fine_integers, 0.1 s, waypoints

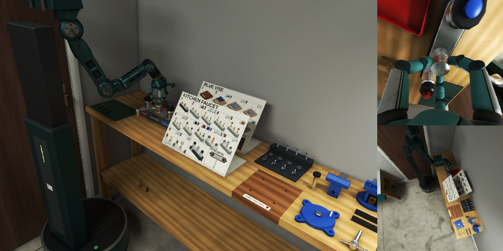R 469 -226 128, 0 0 -100, -96 28 0, 35, tips 0 -26 151, 23 13 151, -22 13 152. Base. Camera -791 -1239 791, 76 47 -45, 55 -83 5
46864,-22561,12846,-18847,25093,13,3488,0,-2564,15131,2284,1319,15135,-2183,1260,15163,0,0,0

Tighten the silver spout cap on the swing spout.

46807,-22543,12858,-24469,19721,14,3601,0,-2623,15117,2306,1274,15081,-2207,1295,15089,16,0,-11
